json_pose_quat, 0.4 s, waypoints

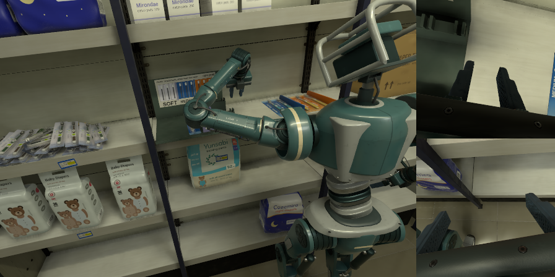R 223 -356 792, 60 23 -77, 35 -94 0, 110. L 414 331 1266, 51 3 -86, 9 -100 1, 34. Base. Camera -589 492 1595, 88 -1 -48, -6 -99 -9
{"right": {"position": [0.223, -0.356, 0.792], "rotation": [0.062, -0.925, -0.166, -0.337], "gripper": 0.110}, "left": {"position": [0.414, 0.331, 1.266], "rotation": [0.004, -0.964, -0.043, -0.264], "gripper": 0.034}, "base": [0.000, 0.000, 0.000]}

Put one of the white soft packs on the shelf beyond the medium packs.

{"left": {"position": [0.344, 0.476, 1.300], "rotation": [0.006, -0.936, -0.025, -0.351]}}
